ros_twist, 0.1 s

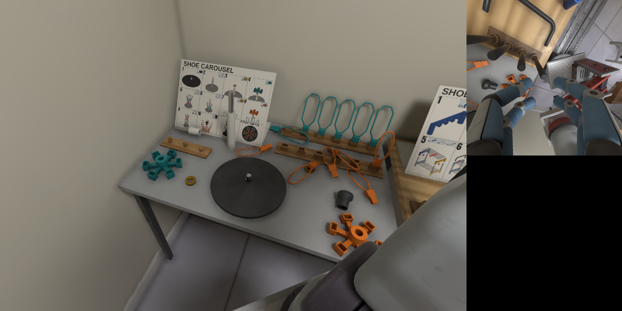R 357 -403 248, -19 17 -97, -96 15 22, 33, tips 18 -26 146, 18 23 146, -18 23 146, -18 -23 146. Base. Head -19 44. Camera 301 163 593, 68 -23 -69, -32 -95 0

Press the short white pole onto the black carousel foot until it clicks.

twist: {linear: {x: 0.175, y: 0.101, z: -0.034}, angular: {x: 0.10, y: 0.02, z: 0.72}}
gripper: {position: 0.038}
thumb: {thumb_x: 0.000, thumb_y: 0.000, thumb_z: 0.000}
index: {index_x: 0.000, index_y: 0.000, index_z: 0.000}
middle: {middle_x: 0.000, middle_y: 0.000, middle_z: 0.000}
ring: {ring_x: 0.000, ring_y: 0.000, ring_z: 0.000}
cmd_vel: {linear: {x: 0.000, y: 0.000}, angular: {z: 0.00}}
head: {pan: 0.00, tilt: 0.00}
